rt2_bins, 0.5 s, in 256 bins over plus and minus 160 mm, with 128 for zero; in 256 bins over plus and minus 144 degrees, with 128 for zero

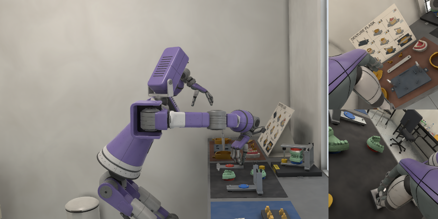R 512 -16 31, 1 0 -100, -76 -65 0, 8, tips 14 34 125, 21 59 125, 4 56 125, -12 52 122. L 319 419 292, 0 0 -100, -100 0 0, 96, tips 15 12 123, 21 -106 124, 4 -106 125, -13 -107 122. Base. Camera 344 -1876 558, -11 99 -12, 99 11 -6

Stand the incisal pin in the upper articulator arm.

0 127 128 128 128 128 85 255 129 128 128 128 128 128 128 128 128 128 128 128 128 128 128 128 128 128 0 128 128 128 128 128 128 128 128 128 128 128 128 128 128 128
